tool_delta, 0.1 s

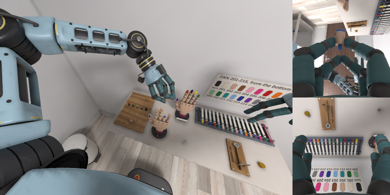R 430 300 160, 0 100 0, -94 0 33, 112, tips 19 -66 131, 19 66 131, -19 66 131, -19 -66 131. L 87 287 257, 57 70 -44, 58 4 81, 8, tips 18 10 129, 19 -15 130, -19 -4 130, -19 4 130. Base. Camera 616, 0 75 66, 100 0 0

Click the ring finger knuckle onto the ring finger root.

R500500500 L536508554474499474492t500466476i500548455m500543453r500457453 B500500500
